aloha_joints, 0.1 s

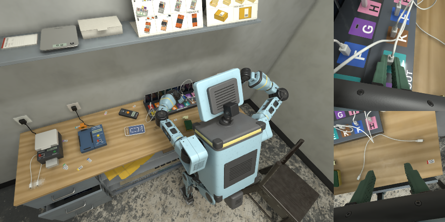R joints 152 70 -92 121 103 -100 53, 427 -334 1107, 26 1 -96, -1 -100 -1, 56. L joints 108 11 -90 57 122 -54 -59, 625 -60 870, -1 -71 -70, -100 0 1, 10. Torso joints 387. Base. Camera -231 596 2036, 54 -30 -78, -41 -91 6
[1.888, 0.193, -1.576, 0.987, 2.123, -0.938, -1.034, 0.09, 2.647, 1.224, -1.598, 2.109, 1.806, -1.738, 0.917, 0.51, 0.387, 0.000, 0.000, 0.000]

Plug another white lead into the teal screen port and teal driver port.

[1.879, 0.184, -1.574, 0.975, 2.119, -0.936, -1.041, 0.00, 2.647, 1.224, -1.599, 2.109, 1.805, -1.737, 0.916, 0.51, 0.387, 0.000, 0.000, 0.000]
